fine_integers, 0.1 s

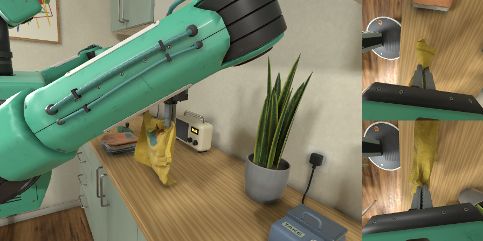R 479 -79 256, 0 0 -100, 97 26 0, 2. L 482 115 251, -1 0 -100, 100 0 -1, 5. Camera 135 -647 436, 55 80 -25, 83 -55 8
47939,-7893,25606,19128,24880,-55,241,48171,11495,25124,-22151,-22167,76,453

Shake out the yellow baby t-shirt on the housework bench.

47895,-7932,27628,19137,24862,-49,0,48079,11509,27074,-22130,-22189,75,164
